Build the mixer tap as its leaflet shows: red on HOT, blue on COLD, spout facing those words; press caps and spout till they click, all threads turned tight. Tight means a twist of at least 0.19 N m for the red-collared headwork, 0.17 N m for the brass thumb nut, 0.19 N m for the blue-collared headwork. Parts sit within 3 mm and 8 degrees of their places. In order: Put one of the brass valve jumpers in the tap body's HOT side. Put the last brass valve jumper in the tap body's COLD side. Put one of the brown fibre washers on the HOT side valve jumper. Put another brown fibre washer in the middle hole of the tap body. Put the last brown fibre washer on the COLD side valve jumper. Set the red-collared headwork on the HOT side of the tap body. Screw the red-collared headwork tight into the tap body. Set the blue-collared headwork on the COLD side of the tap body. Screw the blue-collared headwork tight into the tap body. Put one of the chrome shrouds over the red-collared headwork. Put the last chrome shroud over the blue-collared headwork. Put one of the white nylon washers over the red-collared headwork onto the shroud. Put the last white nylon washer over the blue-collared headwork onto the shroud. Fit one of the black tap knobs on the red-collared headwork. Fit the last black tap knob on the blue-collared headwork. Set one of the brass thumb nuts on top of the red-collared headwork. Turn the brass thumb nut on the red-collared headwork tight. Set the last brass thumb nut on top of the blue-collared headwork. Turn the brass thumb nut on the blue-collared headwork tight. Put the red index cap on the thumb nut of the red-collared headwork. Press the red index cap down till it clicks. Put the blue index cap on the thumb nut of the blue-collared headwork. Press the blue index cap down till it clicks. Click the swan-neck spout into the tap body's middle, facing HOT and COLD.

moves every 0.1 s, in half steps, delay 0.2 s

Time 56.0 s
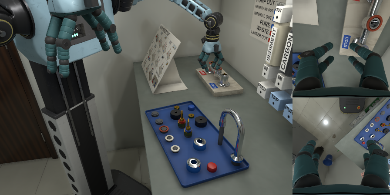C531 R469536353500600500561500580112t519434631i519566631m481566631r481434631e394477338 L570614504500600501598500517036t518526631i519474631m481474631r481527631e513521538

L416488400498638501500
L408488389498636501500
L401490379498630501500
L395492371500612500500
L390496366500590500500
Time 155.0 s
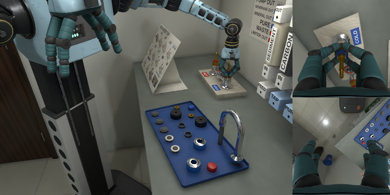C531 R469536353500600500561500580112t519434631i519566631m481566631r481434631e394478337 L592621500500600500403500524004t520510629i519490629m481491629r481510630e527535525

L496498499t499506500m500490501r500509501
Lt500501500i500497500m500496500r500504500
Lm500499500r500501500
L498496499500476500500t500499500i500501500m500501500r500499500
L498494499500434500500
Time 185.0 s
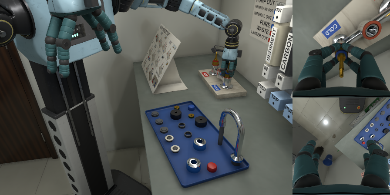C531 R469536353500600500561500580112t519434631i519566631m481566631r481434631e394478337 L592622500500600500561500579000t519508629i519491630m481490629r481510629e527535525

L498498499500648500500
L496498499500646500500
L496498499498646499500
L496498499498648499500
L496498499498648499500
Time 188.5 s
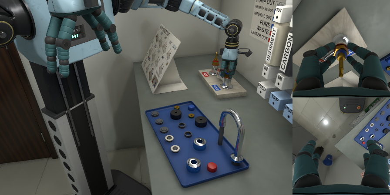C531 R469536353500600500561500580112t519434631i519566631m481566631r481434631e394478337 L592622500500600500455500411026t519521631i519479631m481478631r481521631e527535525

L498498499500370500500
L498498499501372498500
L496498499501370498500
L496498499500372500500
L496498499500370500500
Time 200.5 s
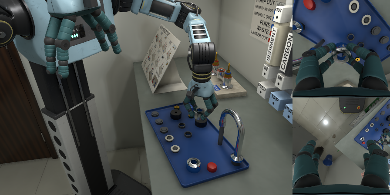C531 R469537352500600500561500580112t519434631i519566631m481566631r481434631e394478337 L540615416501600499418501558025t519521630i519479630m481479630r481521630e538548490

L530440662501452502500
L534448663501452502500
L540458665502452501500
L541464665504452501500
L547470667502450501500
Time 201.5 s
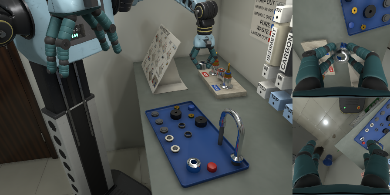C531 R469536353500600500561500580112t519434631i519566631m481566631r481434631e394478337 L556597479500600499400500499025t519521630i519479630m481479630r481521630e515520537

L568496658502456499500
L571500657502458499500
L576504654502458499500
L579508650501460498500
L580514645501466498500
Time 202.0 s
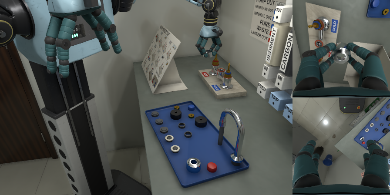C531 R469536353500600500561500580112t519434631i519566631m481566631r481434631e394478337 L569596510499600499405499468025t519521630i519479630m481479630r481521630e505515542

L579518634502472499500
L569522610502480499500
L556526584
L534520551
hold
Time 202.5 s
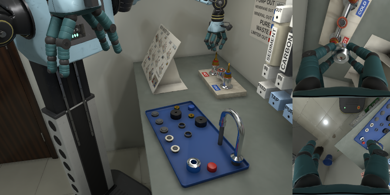C531 R469536353500600500561500580112t519434631i519566631m481566631r481434631e394478337 L584599536499600499414499449025t519521630i519479630m481479630r481521630e511518540

hold
hold
hold
hold
hold
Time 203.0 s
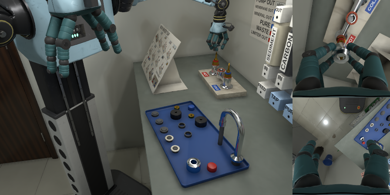C531 R469536353500600500561500580112t519434631i519566631m481566631r481434631e394478337 L588602541500600500414500448025t519521630i519479630m481479630r481521630e515521537

hold
L497498497
hold
hold
hold
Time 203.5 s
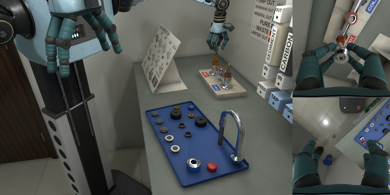C531 R469536353500600500561500580112t519434631i519566631m481566631r481434631e394478337 L588602541500600500414500448025t519521630i519479630m481479630r481521630e515522537

L498522499
L498546499
L498566499
L498572499
L496568499
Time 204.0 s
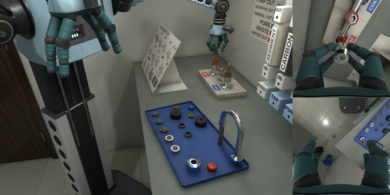C531 R469536353500600500561500580112t519434631i519566631m481566631r481434631e394478337 L588606541500600500414500448025t519521630i519479630m481479630r481521630e516522536

L496562499
L496550499
L496540499
L496530501
L498522499
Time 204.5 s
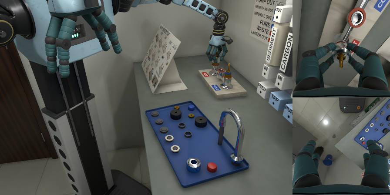C531 R469536353500600500561500580112t519434631i519566631m481566631r481434631e394478337 L588619540500600500414499448025t519521630i519479630m481479630r481521630e520527533

L498512499
hold
hold
hold
Lt500495499i500508498m500509497r500491497
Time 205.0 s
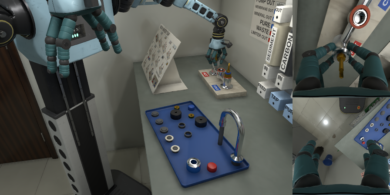C531 R469536353500600500561500580112t519434631i519566631m481566631r481434631e394478337 L588623540500600500414500448025t519521630i519479630m481479630r481521630e522530531

Lt500501500i500501500m500501500r500501500
Lt500502500i500498500m500498500r500502500
Lt500504500i500496500m500496500r500504500
Lt500506500i500494500m500493500r500507500
Lt500508500i500493500m500492500r500507500
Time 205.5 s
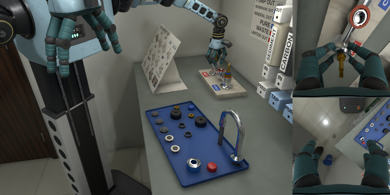C531 R469536353500600500561500580112t519434631i519566631m481566631r481434631e394478337 L588623540500600500414500448029t519523630i519477630m481477631r481523630e522530531

Lt500505501m500495501
hold
L496480499i500499501r500501501
L496448499
L493408488501504498500
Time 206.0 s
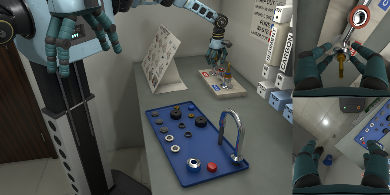C531 R469536353500600500561500580112t519434631i519566631m481566631r481434631e394478337 L588623540500600500414500448044t519530631i519470630m481470631r481530630e522530531

L486374469501510498500
L474364437500522500500e445450543
L459376400500534500500
L449402370499544502500
L440432349499550502500
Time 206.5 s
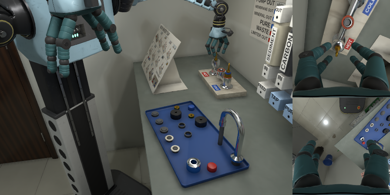C531 R469536353500600500561500580112t519434631i519566631m481566631r481434631e394478337 L586604535501600500411501454044t519530631i519470631m481470632r481530631e515521537

L437456337499550502500
L435476330499550502500
L433492328499548502500
L432504326499544502500
L432514326498542501500
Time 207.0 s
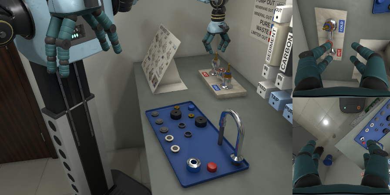C531 R469536353500600500561500580112t519434631i519566631m481566631r481434631e394478337 L575592505501600501401501484044t519530631i519470631m481470632r481530631e510517540

L432520326498538501500
L432526327498534501500
L432530327498530499500
L433534330498526499500e575564417
L433538330498520499500e575564400
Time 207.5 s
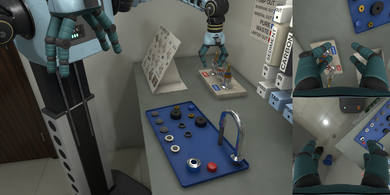C531 R469536353500600500561500580112t519434631i519566631m481566631r481434631e394478337 L563596472500600501401500511044t519530631i519470631m481470632r481530631e519523534

L434540332498516499500
L436544335
L436548335498506499500
L435552337
L435554337
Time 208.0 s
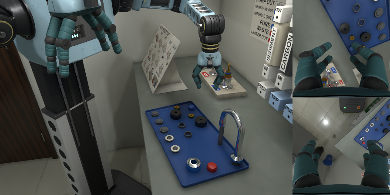C531 R469536353500600500561500580112t519434631i519566631m481566631r481434631e394478337 L551604438500600501403500523044t519530631i519470631m481470632r481530631e534536515

L437558337
L437562339
L438568342
L439572346
L443576353
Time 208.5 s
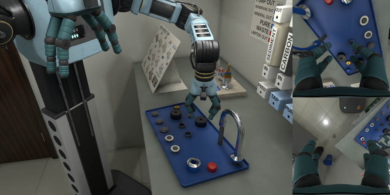C531 R469536352500600500561500580112t519434631i519566631m481566631r481434631e394478337 L539615406500600501403500524044t519530631i519470631m481470632r481530631e539549485

L450578372
L461576402
L474562437
L486538467
hold
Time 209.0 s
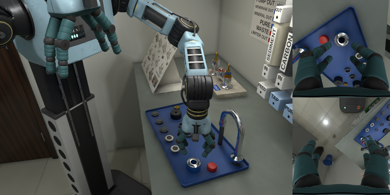C531 R469537352500600500561500580112t519434631i519566631m481566631r481434631e394478338 L530630380500600501403500524044t519530631i519470631m481470632r481530631e530556456

hold
hold
hold
hold
hold
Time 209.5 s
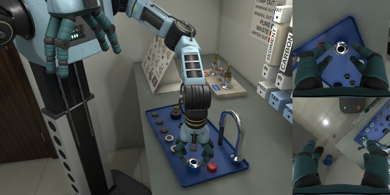C531 R469536352500600500561500580112t519434631i519566631m481566631r481434631e394478337 L529634377500600500403500524044t519530631i519470631m481470632r481530631e526558451

hold
L501500504
L502500507
hold
hold
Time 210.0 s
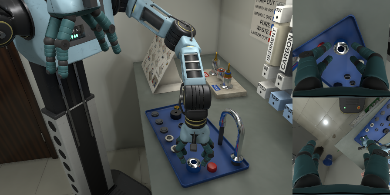C531 R469537352500600500561500580112t519434631i519566631m481566631r481434631e394478337 L529634377500600500403500524044t519530631i519470631m481470632r481530631e526558451

hold
hold
L499516502500502500500
L499532502
L499542504
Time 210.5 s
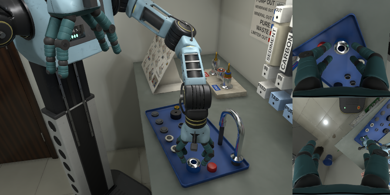C531 R469537352500600500561500580112t519434631i519566631m481566631r481434631e394478337 L529634378500600500403500523044t519530631i519470631m481470632r481530631e526558452

L499538504
L497530503500500500500
L499522502
L499514502
hold
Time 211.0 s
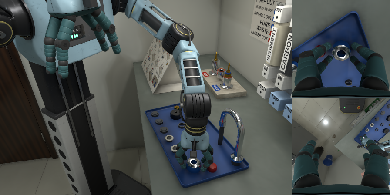C531 R469537352500600500561500580112t519434631i519566631m481566631r481434631e394478337 L529641378500600500403500524044t519530631i519470631m481470632r481530631e524560450

hold
hold
hold
Lt500488500i500512500m500512500r500488500
hold
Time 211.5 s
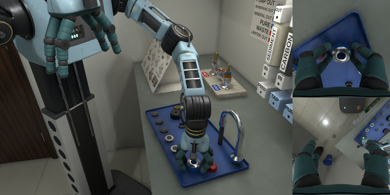C531 R469537352500600500561500580112t519434631i519566631m481566631r481434631e394478337 L529642378500600500403500524044t519530631i519470631m481470632r481530631e523561450

Lt500498499i500504499m500504499r500496499
Lt500497498i500508497m500508497r500492497
Lt499493497i500514495m500514495r500486495
Lt499490497i500516494m500517494r500483494
L500488506i500515495m500515495
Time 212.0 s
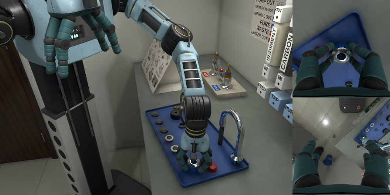C531 R469537352500600500561500580112t519434631i519566631m481566631r481434631e394478337 L529642378500600500403500524028t519523630i519478631m481478631r481523631e523561450

L501470513
L506452539500498500500t500491498i500515495m500515495r500484495
L515440579500496500500
L525436619500492500500t500490497i500517494m500517494r500482494
L534438646500490500500
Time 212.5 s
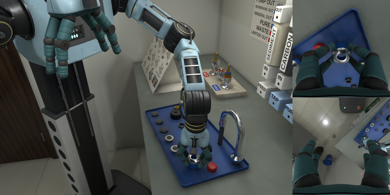C531 R469537352500600500561500580112t519434631i519566631m481566631r481434631e394478337 L529638380500600500403500524025t519521630i519480630m481479630r481522630e525560452

L541440659501490502500
L548442663501490502500
L552444664501490502500
L557446663502490501500
L561448660502490501500
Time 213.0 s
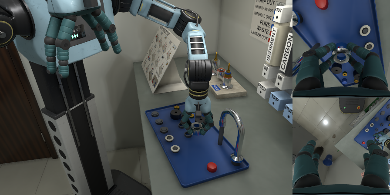C531 R469536353500600500561500580112t519434631i519566631m481566631r481434631e394478337 L537626408500600499402500518025t519521630i519480630m481479630r481521630e536554480

L566448659502490501500
L570450658502490501500
L575450658502490501500
L580452655502488501500
L584452652502490501500
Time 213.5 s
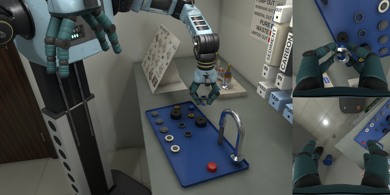C531 R469536353500600500561500580112t519434631i519566631m481566631r481434631e394478337 L549616439500600499401501511025t519521630i519480630m481479630r481521630e535542509

L587454649502490501500
L590456645502490501500
L593458644502490501500
L598460641502490499500
L601462638502492499500
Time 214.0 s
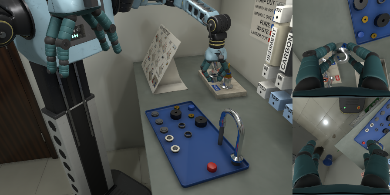C531 R469536353500600500561500580112t519434631i519566631m481566631r481434631e394478337 L566607468500600500400500504025t519521630i519480630m481479630r481521630e526530527

L603466630501492498500
L595476615
L580490593
L559498564502498499500
L534502536
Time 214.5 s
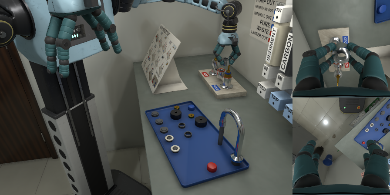C531 R469536353500600500561500580112t519434631i519566631m481566631r481434631e394478337 L586601494499600499400499499025t519521630i519480630m481479630r481521630e522526531

hold
hold
hold
hold
hold
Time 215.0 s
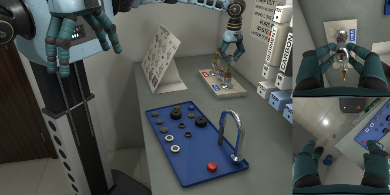C531 R469536353500600500561500580112t519434631i519566631m481566631r481434631e394478337 L592602500500600500400500498025t519521630i519480630m481479630r481521630e524528529

hold
L496498499
L495496496
L495496496
hold
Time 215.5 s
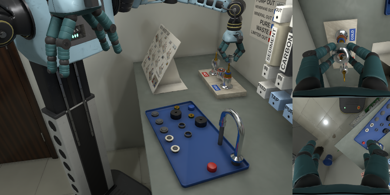C531 R469536353500600500561500580112t519434631i519566631m481566631r481434631e394478337 L592602500500600501400500499025t519521630i519480630m481479630r481521630e524528529

hold
L496522499498500499500
L496546499
L496566499
L498572499
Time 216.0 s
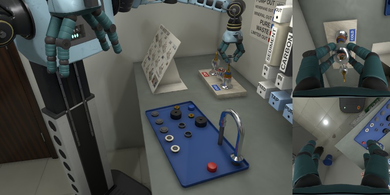C531 R469536353500600500561500580112t519434631i519566631m481566631r481434631e394478337 L592603500500600500400500499025t519521630i519480630m481479630r481521630e524528529

L498570499
L496564499
L496552501
L496542501
L498530499
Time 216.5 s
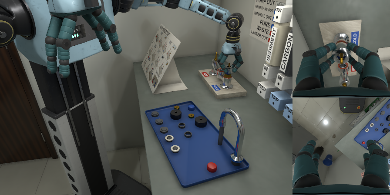C531 R469536353500600500561500580112t519434631i519566631m481566631r481434631e394478337 L592617500500600500400500499025t519521630i519480630m481479630r481521630e526532527

L496522499
hold
hold
L496502499
hold
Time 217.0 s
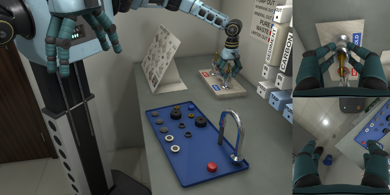C531 R469536353500600500561500580112t519434631i519566631m481566631r481434631e394478337 L592622500500600500400500498025t519521630i519480630m481479630r481521630e527534525

hold
Lt500493498i500513496m500513496r500486496
Lt500498499i500504499m500504499r500495499
Lt500501500i500499500m500499500r500501500
Lt500503500i500497500m500497500r500503500
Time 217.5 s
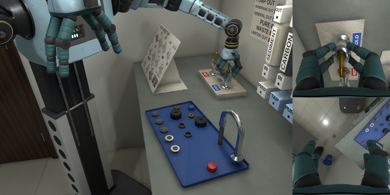C531 R469536353500600500561500580112t519434631i519566631m481566631r481434631e394478337 L592622500500600500400500498025t519521630i519479630m481479630r481521630e527535525

Lt500505500i500496500m500495500r500505500
Lt499509501i500491500m500491500r500508500
Li500491500m500491500r500508500
Li500495500m500495500r500505500
hold
